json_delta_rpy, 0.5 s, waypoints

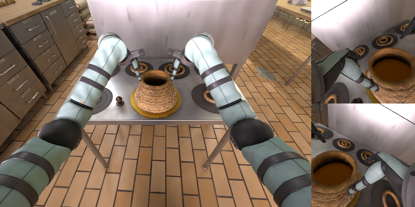R 726 -76 173, 5 35 -94, 99 -12 1, 60, tips 13 -10 103, 13 89 104, 5 36 62. L 725 72 172, 6 -35 -94, -99 -12 -1, 61, tips 13 11 103, 13 -88 104, 5 -37 63. Base. Head 0 33. Camera 202 -1 517, 69 0 -72, 0 -100 0

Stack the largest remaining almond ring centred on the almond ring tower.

{"right": {"position": {"x": 2.7, "y": 1.0, "z": -2.3}, "rotation": {"roll": -0.1, "pitch": 0.2, "yaw": 0.0}, "thumb": {"thumb_x": -0.1, "thumb_y": -0.1, "thumb_z": 0.3}, "index": {"index_x": -0.6, "index_y": -0.2, "index_z": -0.4}, "middle": {"middle_x": 0.0, "middle_y": 0.1, "middle_z": -0.2}}, "left": {"position": {"x": 2.7, "y": 1.0, "z": -2.4}, "rotation": {"roll": 0.0, "pitch": 0.2, "yaw": 0.0}, "thumb": {"thumb_x": 0.0, "thumb_y": 0.2, "thumb_z": 0.4}, "index": {"index_x": 0.1, "index_y": -0.4, "index_z": -0.4}, "middle": {"middle_x": 0.0, "middle_y": 0.0, "middle_z": 0.1}}, "base": {"forward": 77.9, "left": 35.0, "turn_left": -4.8}}
